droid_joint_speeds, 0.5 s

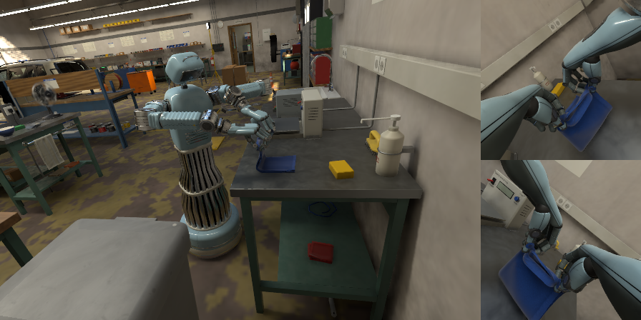R joints 96 50 -80 77 119 -27 -24, 684 47 1002, 11 19 -98, 53 82 22, 3, tips 15 77 126, 25 95 127, 7 97 127, -11 90 123, -27 93 107. L joints 93 57 -67 111 50 -96 90, 612 119 1007, 0 0 -100, -94 -34 1, 0, tips 14 -83 125, 23 -99 127, 5 -100 128, -11 -90 123, -28 -93 106. Torso joints 314. Camera 1452 -525 1417, -77 46 -44, 56 82 -12

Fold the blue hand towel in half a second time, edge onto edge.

[0.04, -0.49, -0.24, -0.53, -0.08, 0.36, 0.20, 1.00, 0.000, 0.000, 0.000, 0.000, 0.000, 0.000, 0.000, 0.000, 0.000, 0.000, 0.000, 0.000, 0.000, 0.000, 0.000, -0.18, 0.08, -0.04, -0.40, -0.08, 0.43, -0.29, 1.00, 0.000, 0.000, 0.000, 0.000, 0.000, 0.000, 0.000, 0.000, 0.000, 0.000, 0.000, 0.000, 0.000, 0.000, 0.000, -0.002]
